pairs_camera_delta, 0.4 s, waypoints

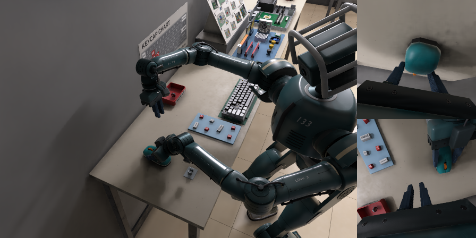R -77 -25 1143, 18 76 62, -56 60 -57, 16. L -98 133 1132, -54 24 80, -56 60 -57, 57. Base. Camera 916, -3 -71 -70

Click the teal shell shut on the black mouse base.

R: position x=-1 y=+0 z=+1 | L: position x=+0 y=-4 z=-4 rotation rx=-0.2 ry=-0.2 rz=-0.5 grip=-9 | base forward=-1 left=+0 turn_left=+0.0
